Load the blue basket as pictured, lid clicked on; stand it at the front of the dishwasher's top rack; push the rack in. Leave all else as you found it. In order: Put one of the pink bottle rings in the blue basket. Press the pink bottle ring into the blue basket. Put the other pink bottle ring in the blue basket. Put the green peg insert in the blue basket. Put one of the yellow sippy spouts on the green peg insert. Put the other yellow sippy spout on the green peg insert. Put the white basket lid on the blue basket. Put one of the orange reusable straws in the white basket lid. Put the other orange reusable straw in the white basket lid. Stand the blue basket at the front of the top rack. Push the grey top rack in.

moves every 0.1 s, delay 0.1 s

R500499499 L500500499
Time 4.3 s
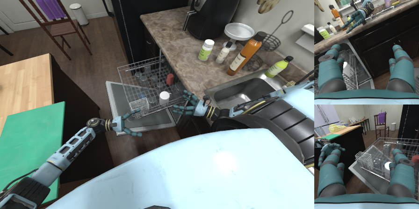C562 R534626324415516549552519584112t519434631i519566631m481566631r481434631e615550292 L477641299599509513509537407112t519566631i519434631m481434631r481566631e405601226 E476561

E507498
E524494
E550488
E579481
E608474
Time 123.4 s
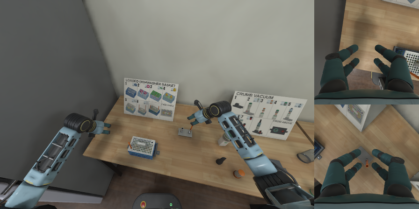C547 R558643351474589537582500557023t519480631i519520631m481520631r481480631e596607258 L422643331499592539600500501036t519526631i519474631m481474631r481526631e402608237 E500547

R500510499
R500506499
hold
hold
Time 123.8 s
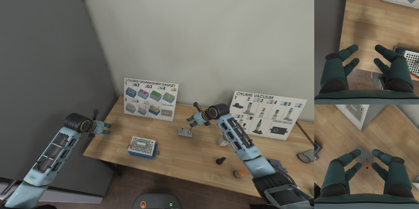C547 R558647351474589537582500557023t519480631i519520631m481520631r481480631e595608258 L422643331499592539600500501036t519526631i519474631m481474631r481526631e402608237 E500547

hold
R501499499t500505500i500494500m500495500r500505500
hold
Rt500505500i500494500m500495500r500505500
R501499498t500505500i500494500m500495500r500505500
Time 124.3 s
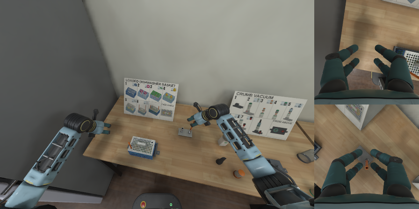C547 R558647351474589537582500557015t519484631i519515631m481517631r481483631e595608258 L422643331499592539600500501036t519526631i519474631m481474631r481526631e402608237 E500547

Rt500505500i500494500m500495500r500505500
Rt500505500i500494500m500495500r500505500
Rt500505500i500494500m500495500r500505500
Rt500505500i500494500m500495500r500505500
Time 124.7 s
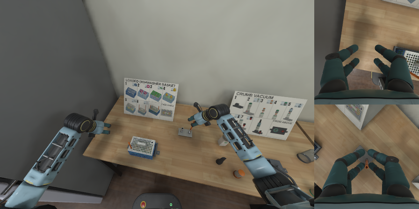C547 R558647350474589537582500557003t519490631i519509632m481512631r481488631e595608257 L422643331499592539600500501036t519526631i519474631m481474631r481526631e402608237 E500547

Rt500505500m500499500r500501500
Rt500502498i500495497m500495497r500505497
Rt500505497i500490495m500489495r500511495
R500498500t500501498i500496497m500495497r500506497
R500488499r500505498
R500477499m500496498
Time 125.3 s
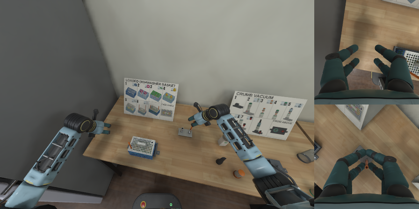C547 R558646351474589537582500557000t519493631i519505631m481510631r481490631e595608257 L422643331499592539600500501036t519526631i519474631m481474631r481526631e402608237 E500547

R501469499
R499466499e506491510
R495465497500499500500
R488467494500498500500
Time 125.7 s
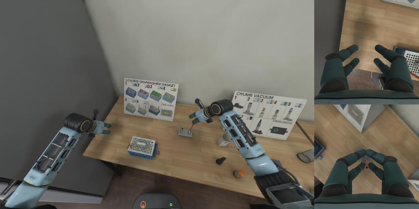C547 R558638351474589538582500557000t519492630i519506630m481511631r481490631e597606259 L422643331499592539600500501036t519526631i519474631m481474631r481526631e402608237 E500547

R473473488500497500500
R457480482499495500500
R446486478499494500500
R442488476500493500500
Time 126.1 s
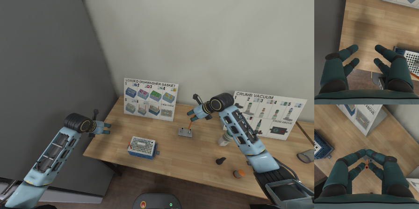C547 R550628347473589537581500559000t519492630i519506630m481511631r481490631e596606262 L422643331499592539600500501036t519526631i519474631m481474631r481526631e402608237 E500547

R441489476500493501500
R441490476500493501500
R441492476500494501500
R441494476500494501500
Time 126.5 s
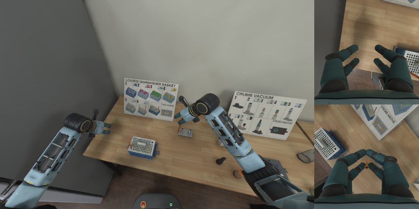C547 R531625339471589534576500565000t519492630i519506630m481511631r481490631e589608265 L422643331499592539600500501036t519526631i519474631m481474631r481526631e402608237 E500547

R441496475500494501500
R441497475500493500500
R442497475500493500500
R444498476500493500500
